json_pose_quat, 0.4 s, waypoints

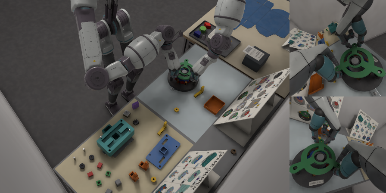R 497 6 935, -2 4 -100, 92 -40 -3, 9, tips 22 37 153, 24 77 155, 9 56 79. L 606 89 937, -6 2 -100, -12 99 3, 9, tips 22 -38 153, 23 -79 155, 9 -56 78. Base. Camera 1150 -829 2249, -40 38 -83, 66 75 3
{"right": {"position": [0.497, 0.006, 0.935], "rotation": [0.020, -0.836, -0.548, -0.003], "gripper": 0.009, "thumb": [0.022, 0.037, 0.153], "index": [0.024, 0.077, 0.155], "middle": [0.009, 0.056, 0.079]}, "left": {"position": [0.606, 0.089, 0.937], "rotation": [0.027, 0.060, -0.998, -0.014], "gripper": 0.009, "thumb": [0.022, -0.038, 0.153], "index": [0.023, -0.079, 0.155], "middle": [0.009, -0.056, 0.078]}, "base": [0.000, 0.000, 0.000]}

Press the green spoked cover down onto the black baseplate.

{"right": {"position": [0.497, 0.007, 0.933], "gripper": 0.000, "thumb": [0.023, 0.045, 0.151], "index": [0.025, 0.069, 0.153], "middle": [0.009, 0.055, 0.079]}, "left": {"position": [0.606, 0.089, 0.935], "rotation": [0.026, 0.060, -0.998, -0.014], "gripper": 0.000, "thumb": [0.023, -0.047, 0.150], "index": [0.024, -0.070, 0.152]}}
